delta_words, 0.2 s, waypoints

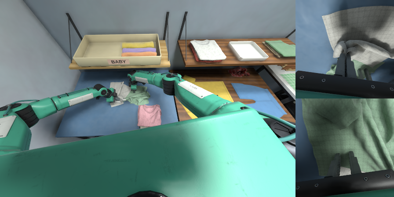R -130 793 545, -8 100 -1, 3 -1 -100, 21. L -257 754 429, 34 92 19, -6 -18 98, 2. Base. Camera 807, 0 87 50, 100 0 0

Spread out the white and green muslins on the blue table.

R right 2 down 4 tipnear 1 close 8 L right 0 tipaway 0 close 1 B500500500
